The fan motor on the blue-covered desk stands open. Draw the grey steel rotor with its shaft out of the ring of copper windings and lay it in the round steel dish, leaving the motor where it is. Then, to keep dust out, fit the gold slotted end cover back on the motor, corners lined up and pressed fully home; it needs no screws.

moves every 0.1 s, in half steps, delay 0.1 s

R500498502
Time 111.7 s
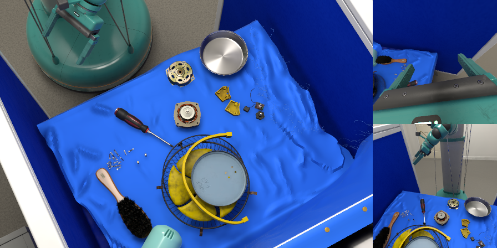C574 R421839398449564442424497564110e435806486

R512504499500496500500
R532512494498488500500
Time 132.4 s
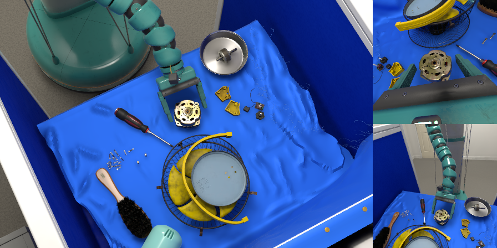C574 R506892370531559425408500461099e442829443

R490450527498500500504
R484444533
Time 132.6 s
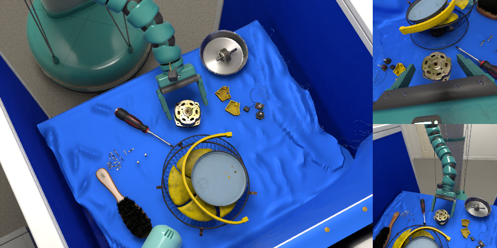C574 R506888371532559426408501461105e439831445

R486444537
R484454533
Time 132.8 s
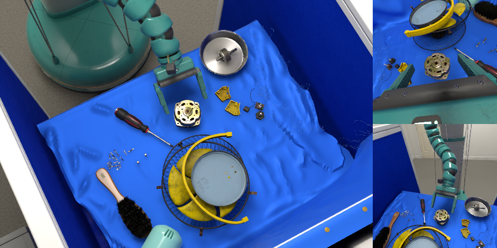C574 R504882374532558425408500461109e436831449

R492462528
R495480518
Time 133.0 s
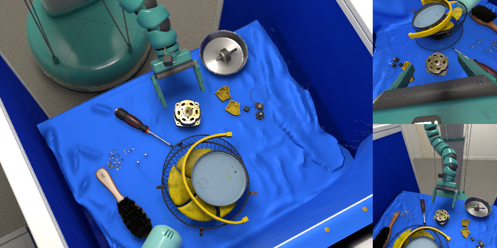C574 R502877378532558425408500461109e433832453

hold
hold
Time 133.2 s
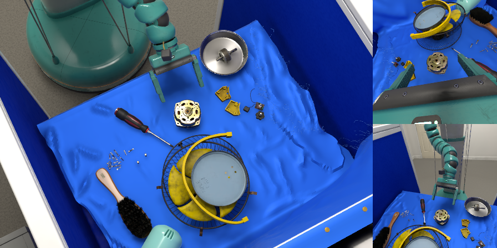C574 R501874380532558425408500461109e432832455

hold
hold
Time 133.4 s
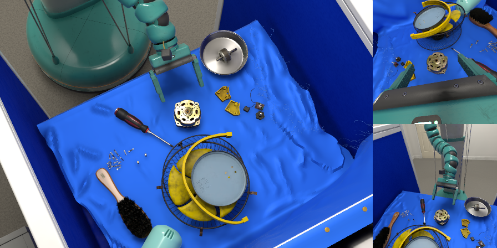C574 R501874379532558425408500461109e432832455

hold
hold
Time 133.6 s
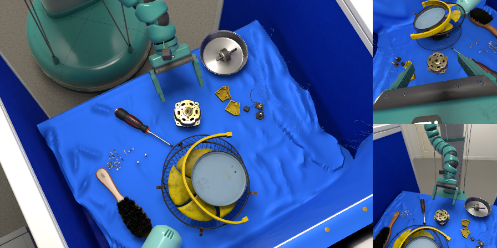C574 R501874380532558425408500461109e432832455

hold
hold
